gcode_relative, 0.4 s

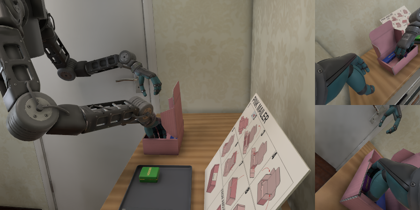R 480 -120 841, 23 0 -97, 39 92 9, 51, tips 12 11 124, 21 77 126, 4 78 126, -12 72 121. L 516 158 982, 5 -21 -98, -78 61 -18, 44, tips 15 -17 124, 21 -76 125, 4 -76 125, -12 -77 122. Base. Camera 305 -1058 1283, 19 94 -28, 97 -22 -7

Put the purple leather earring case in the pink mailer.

T1 G91 G1 X0.0 Y0.0 Z6.9 A0.0 B0.0 C0.0 S57.9
T1 M100 (thumb) -0.1 -1.1 0.0
T2 G91 G1 X0.0 Y0.0 Z0.0 A0.0 B0.0 C0.0 S44.0
